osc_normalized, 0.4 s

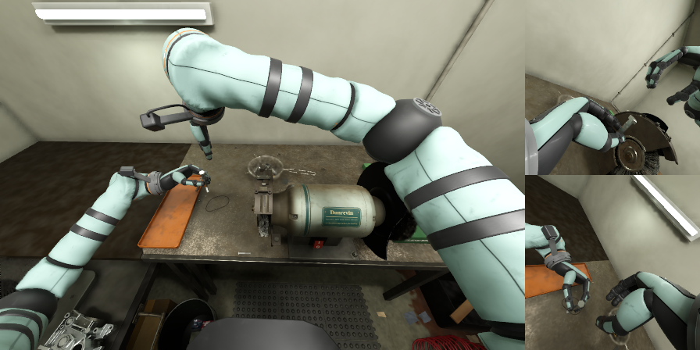R 429 142 320, 0 -1 -100, 90 45 -1, 28, tips 13 19 104, 18 59 106, 3 60 105. L 430 174 219, -41 -91 -1, -91 41 0, 3, tips 13 -31 104, 19 -47 105, 3 -48 105. Base. Head 2 40. Camera 103 5 551, 73 2 -68, 3 -100 0

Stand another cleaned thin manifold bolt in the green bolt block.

[-0.028, 0.141, -0.085, 0.006, -0.007, -0.013, 0.30, 0.000, 0.000, 0.000, 0.000, 0.000, 0.000, 0.000, 0.000, 0.000, 0.000, 0.000, 0.000, 0.000, 0.000, 0.000, 1.00, 0.000, 0.000, 0.000, 0.000, 0.000, 0.000, 0.000, 0.000, 0.000, 0.000, 0.000, 0.000, 0.000, 0.000]
